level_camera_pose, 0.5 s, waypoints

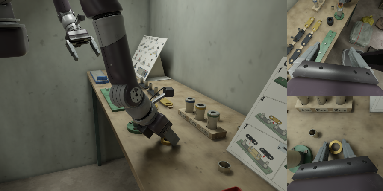R 78 329 573, 54 75 39, 59 0 -81, 43. L -250 128 938, 49 73 -47, -77 10 -63, 94. Base. Camera 347, 0 32 95, 100 0 0
R519582393554575539559500419043 L437532485549573453423510437094 B500500500

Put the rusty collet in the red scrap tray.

R519578394553575539559500419058 L438532484549573453423511437094
